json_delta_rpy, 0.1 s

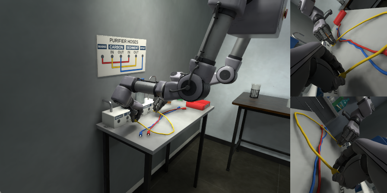R 445 -26 42, 28 35 -89, -4 93 35, 7, tips 13 34 124, 21 57 126, 5 55 125, -12 43 55, -28 40 51. L 448 177 42, 28 -21 -94, 3 98 -21, 6, tips 13 -33 124, 21 -55 126, 5 -54 125, -12 -43 55, -28 -41 50. Base. Camera -129 854 421, 58 -76 -27, -79 -62 4

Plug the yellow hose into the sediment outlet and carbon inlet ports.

{"right": {"position": {"x": 3.9, "y": 1.1, "z": -1.4}, "rotation": {"roll": 0.7, "pitch": 0.0, "yaw": 1.9}, "grip": 0.00}, "left": {"position": {"x": 2.5, "y": 0.3, "z": -0.6}, "rotation": {"roll": -0.3, "pitch": -0.1, "yaw": -1.8}, "grip": 0.00}}
